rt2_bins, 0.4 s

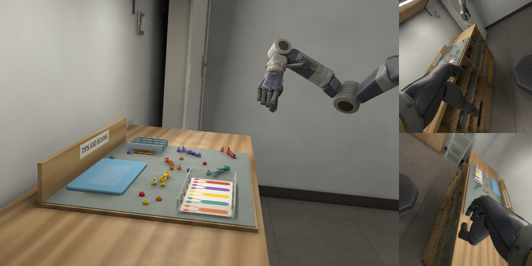R 462 -374 136, 0 1 -100, 37 93 1, 10, tips 17 29 106, 17 65 108, 6 43 74, -10 41 66, -22 39 60. L 348 392 147, 8 -18 -98, -40 89 -20, 96, tips 15 12 123, 21 -106 124, 4 -106 125, -13 -107 122, -28 -104 102. Base. Camera 785 879 313, -6 -98 -21, -100 5 8

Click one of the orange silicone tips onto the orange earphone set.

0 129 128 128 128 128 128 229 128 128 128 128 128 128 128 128 128 128 128 128 128 128 128 129 128 128 128 128 128 0 128 128 128 128 128 128 128 128 128 128 128 128 128 128 128 170 145 122
